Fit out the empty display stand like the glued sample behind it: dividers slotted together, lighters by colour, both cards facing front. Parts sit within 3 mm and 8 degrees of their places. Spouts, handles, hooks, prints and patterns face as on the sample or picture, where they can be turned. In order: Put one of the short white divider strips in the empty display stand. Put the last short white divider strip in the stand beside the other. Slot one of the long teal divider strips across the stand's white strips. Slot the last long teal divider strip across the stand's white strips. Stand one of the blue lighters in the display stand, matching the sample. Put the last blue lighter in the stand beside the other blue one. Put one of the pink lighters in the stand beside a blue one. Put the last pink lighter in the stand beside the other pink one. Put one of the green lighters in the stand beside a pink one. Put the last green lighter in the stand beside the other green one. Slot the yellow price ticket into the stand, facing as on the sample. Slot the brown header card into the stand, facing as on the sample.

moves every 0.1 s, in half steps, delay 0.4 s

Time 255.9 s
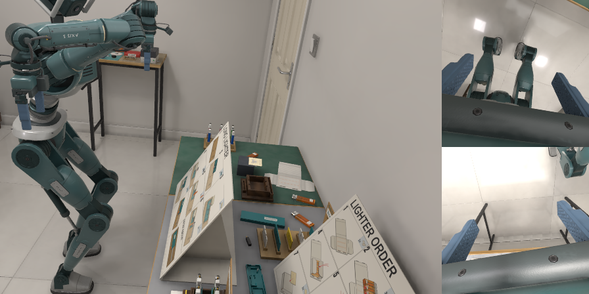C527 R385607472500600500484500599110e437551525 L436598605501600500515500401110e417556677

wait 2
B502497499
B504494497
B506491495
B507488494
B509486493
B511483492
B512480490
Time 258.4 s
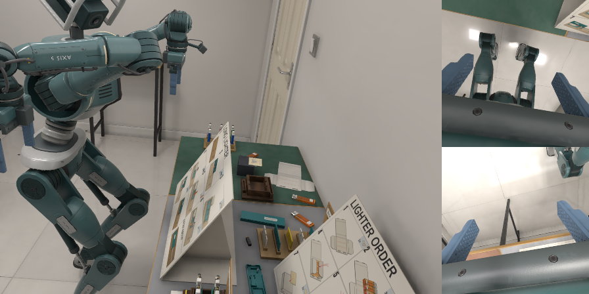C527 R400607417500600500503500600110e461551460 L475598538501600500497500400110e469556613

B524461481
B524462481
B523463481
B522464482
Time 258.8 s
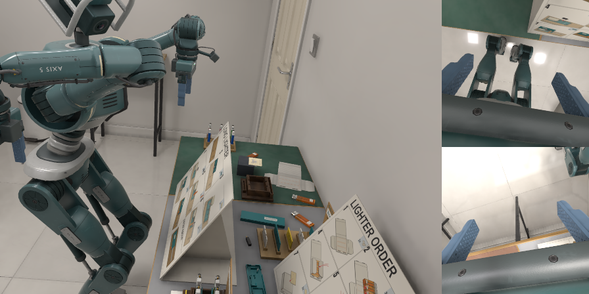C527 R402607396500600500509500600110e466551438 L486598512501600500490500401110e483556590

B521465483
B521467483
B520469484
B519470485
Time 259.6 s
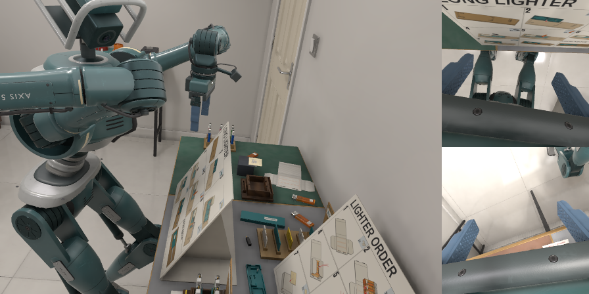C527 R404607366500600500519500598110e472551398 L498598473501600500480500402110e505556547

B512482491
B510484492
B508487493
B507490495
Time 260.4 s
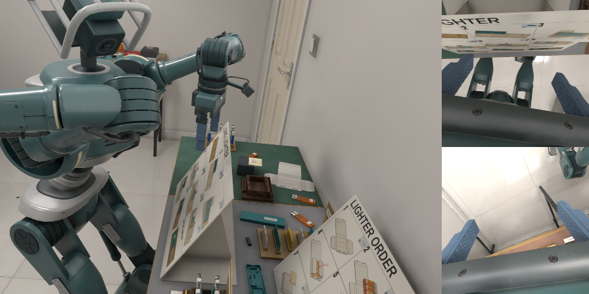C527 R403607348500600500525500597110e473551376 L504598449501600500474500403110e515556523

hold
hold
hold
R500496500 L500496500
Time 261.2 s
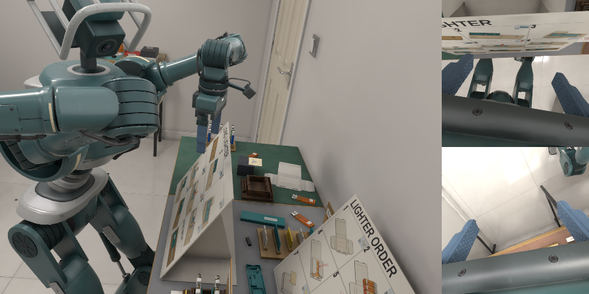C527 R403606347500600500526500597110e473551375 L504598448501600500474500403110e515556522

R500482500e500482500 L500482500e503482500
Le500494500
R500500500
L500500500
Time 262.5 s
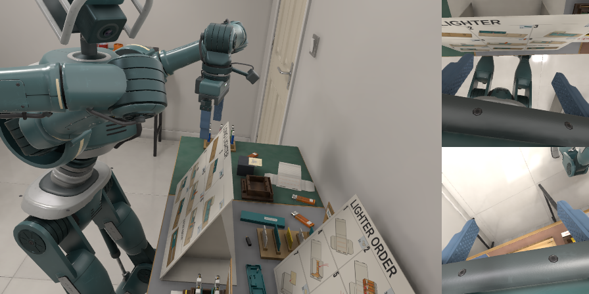C527 R411599349500600500521500598110e479543380 L507590454501600500478500402110e515548528

B515534564
B514533564
B513531560
B512528552
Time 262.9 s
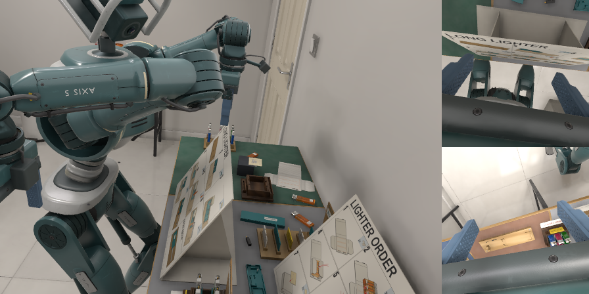C527 R440598361500600500504500600110e502543403 L517590481501600500495500400110e512548555

B511523543
B508517533
B505510520
hold
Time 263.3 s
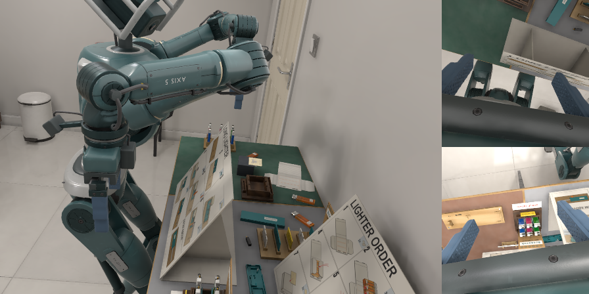C527 R469598379499600500486500599110e522543431 L523590511501600500513500401110e504548583

hold
hold
hold
hold
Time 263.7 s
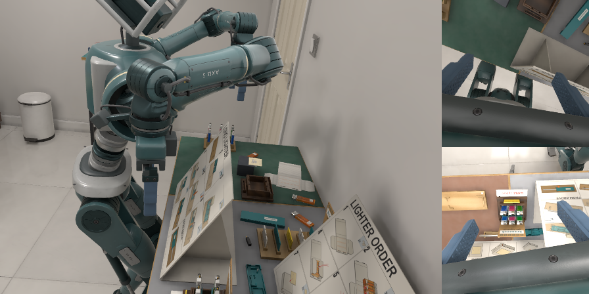C527 R478598387499600499479500598110e528543443 L523590522501600500520500402110e500548593

hold
hold
hold
R499500502
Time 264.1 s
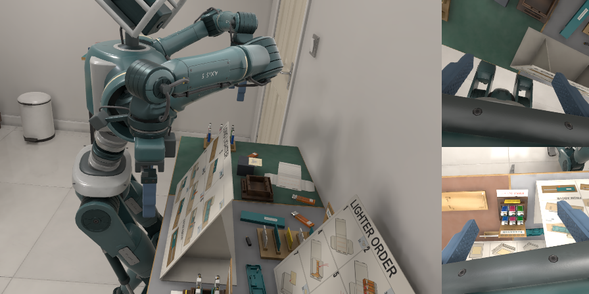C527 R478598386500600500479500598110e528543442 L523590522501600500520500402110e500548593

R495500505503500503500
R492502510506500507500
R490504517508500508500
R485502522511500510500
R480502528514502513500
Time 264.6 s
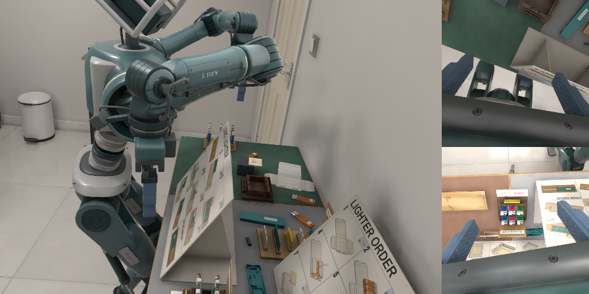C527 R478598387499600500479500598110e528543442 L523590522501600500520500402110e500548593

R475500533517502516500e513526495
R473498540519502520500e515532494
R472496544522504521500e514532497
R469492549525506525500e514534497
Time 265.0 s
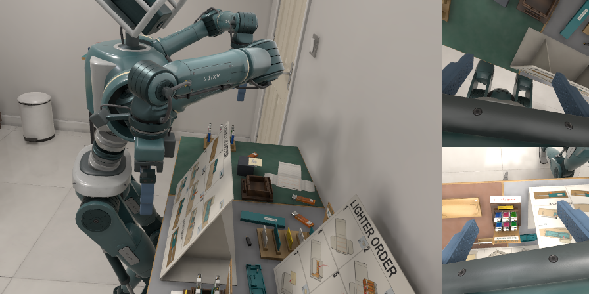C527 R475599391492599507480491598110e529546443 L523590522501600500520500402110e500548593

R468484553527508526500e515538494
R469478557530510529500e515542494
R470472559531514531500e515546494
R473464563531516533500e513548493
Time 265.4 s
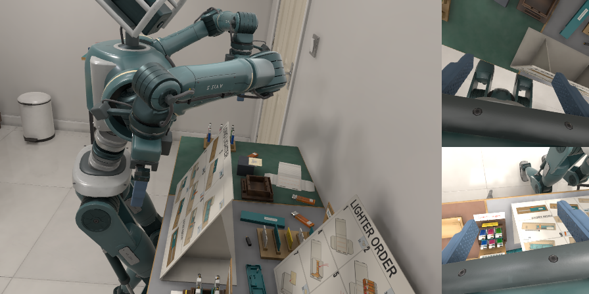C527 R468598402476594525486471595110e533553442 L523590522501600500520500402110e500548593

R479454565532520535500e513552493
R486446566531526540500e510554489
R493440564530530544500e507558486
R504432563527536549500e504558483
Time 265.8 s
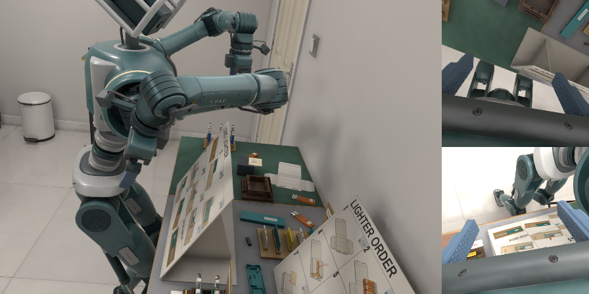C527 R462592415459577548505449586110e536563440 L523590522501600500520500402110e500548593

R515426560518542555500e501560479
R529420557510548565500e497562474
R544418551501554578500e494564467
R557418547489558594500e487560456
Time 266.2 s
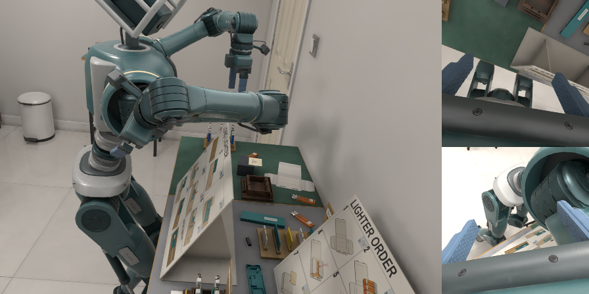C527 R460580428452553570537439570110e538575438 L523590522501600500520500402110e500548593

R565426545480558602500e484548454
R570438542475556605500e482536453
R572450540473552606500e479532452
R576460539473550606500e477526450
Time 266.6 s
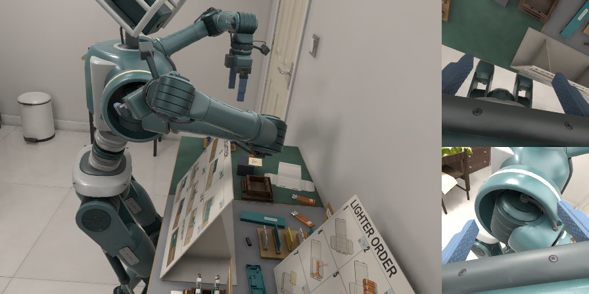C527 R468563440463526589585471544110e536589431 L523590522501600500520500402110e500548593

R583470541474554608500e475518449
R590482545473558606500e475512451
R593496549472558594500e473502449
R586510546471552571500e476490454
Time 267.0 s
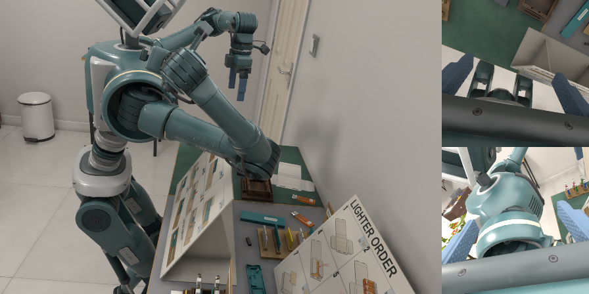C527 R486550450486525596582558497110e532596420 L523590522501600500520500402110e500548593

R569518542469538541500e483476465
R547518540468522510500e488466470
R528518538466504488500e489454474
R517518535463488474500e493446481
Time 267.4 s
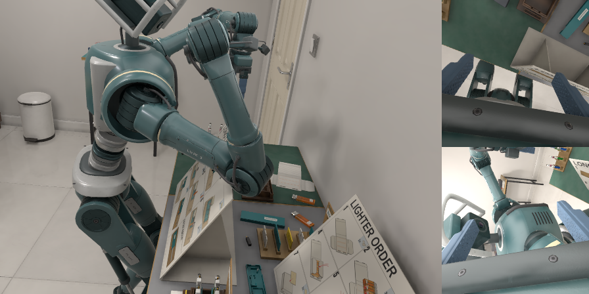C527 R503548459502540592524589461110e526596410 L523590522501600500520500402110e500548593

R509518529462478464500e492442484
R508520523462474462500e487446481 Le500500500
R509522518463472466500e485448481
R511524512464472470500e483452484
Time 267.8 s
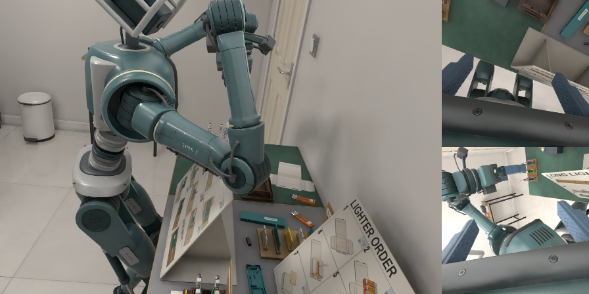C527 R513553468511563577515576437110e524587404 L523590522501600500520500402110e500548593

R514524505464472472500e478454479
R516526498465472476500e476458479
R517526494466472482500e474462478
R518526489469472483500e474468480
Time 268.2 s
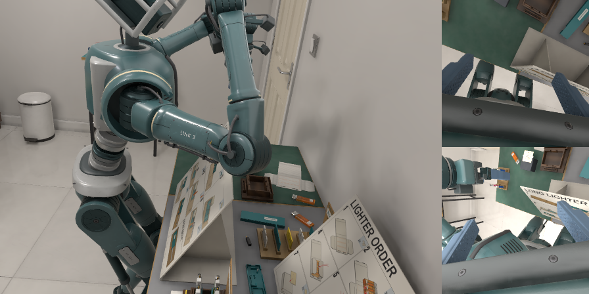C527 R515558472515580559546547424110e521575401 L523590522501600500520500402110e500548593

R518526483470474487500e472470480
R519528479470476489500e470472479
R519526477473476492500e470476479
R518526473476474494500e473482482
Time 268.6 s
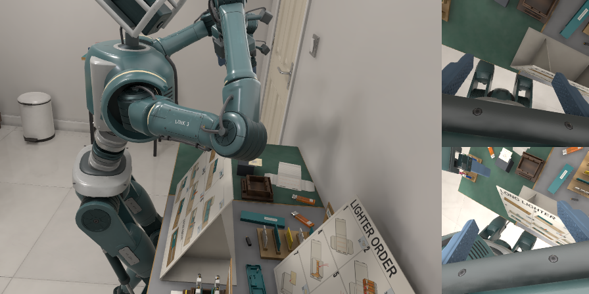C527 R519565471519591537570514430110e516567396 L523590522501600500520500402110e500548593

R517524471479476497500e473484484
R515524469479478499500e471484483
R513522468482478501500e471486485
R511522468484478502500e473492484
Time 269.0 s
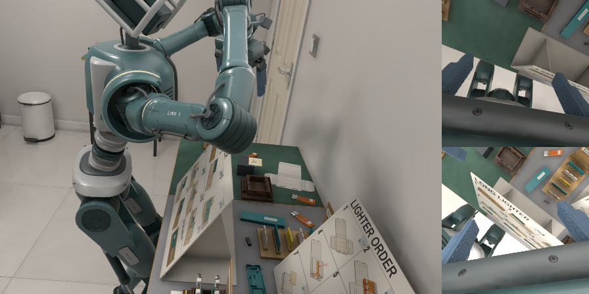C527 R524571466519596522583496444110e509561392 L523590522501600500520500402110e500548593

R511524468486480502500e476494487
R509522469486480503500e476494486
R507520469489480505500e476496486
R507520469491482504500e478500487
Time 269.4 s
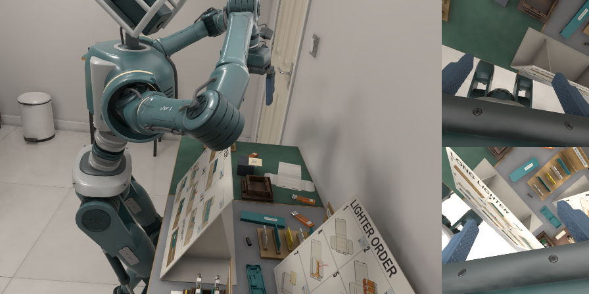C527 R527576459516598511591490460110e503559389 L523590522501600500520500402110e500548593

R505520472493482506500e481502488
R504520474493484506500e483502490
R502518477493484506500e485502491
R501516479495486505500e485502491
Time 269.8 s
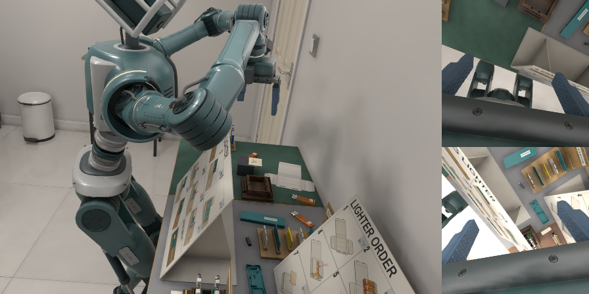C527 R528581452511599504596490475110e498558385 L523590522501600500520500402110e500548593

R501516481497488505500e485502491
R499514482497488505500e488504493
R498512484499488504500e488504495
R499512488499490504500e490504494
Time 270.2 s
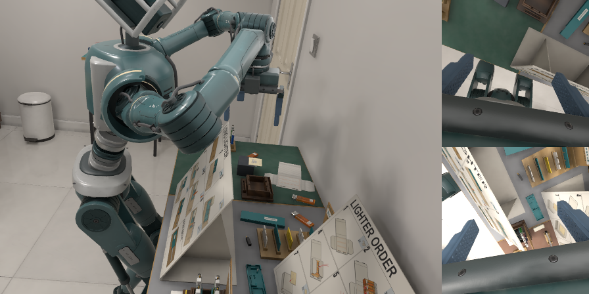C527 R529584447506600501599494486110e494559383 L523590522501600500520500402110e500548593

R499510490499492504500e493502496
R499508490499494502500e493502496
R500506492499494502500e495502497
R500506494e498502499
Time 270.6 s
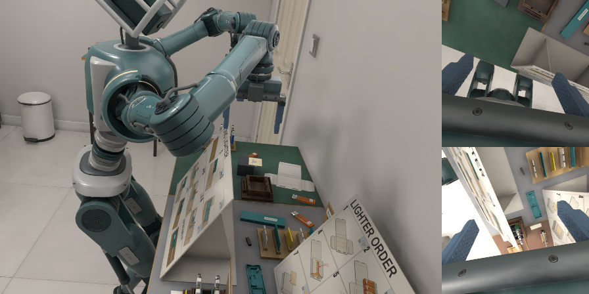C527 R529587443503600501600497495110e492559382 L523590522501600500520500402110e500548593

R500504498500498500500
hold
R500500500
hold
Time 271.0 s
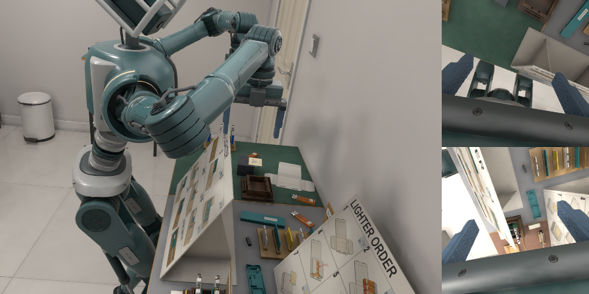C527 R529589441500600500600500500110e491560381 L523590522501600500520500402110e500548593

hold
hold
R509506502500500502460 L494504518
R521514503500500500460 L485508539
R541528508500500500460 L477514564
